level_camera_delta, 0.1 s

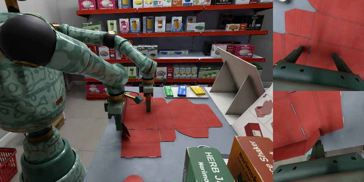R -81 396 535, 0 100 -1, -8 -1 -100, 0. L 47 435 777, 0 100 -1, -1 -1 -100, 100. Base. Camera 1301, -1 41 91, 100 3 0

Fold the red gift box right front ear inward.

R492501490500500500501 L498509495500500500499 B500500500
